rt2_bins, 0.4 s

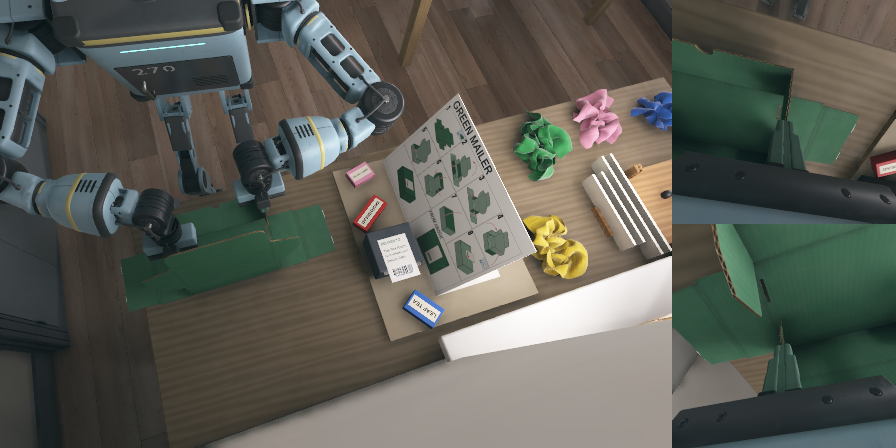R 527 -67 78, 28 2 -96, -8 100 0, 0. L 422 145 105, 5 1 -100, -12 99 0, 0. Base. Camera 862 177 1095, -34 13 -93, 20 98 7

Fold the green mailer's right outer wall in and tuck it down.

0 128 128 128 128 128 128 254 160 129 119 128 127 126 255 128 128 128
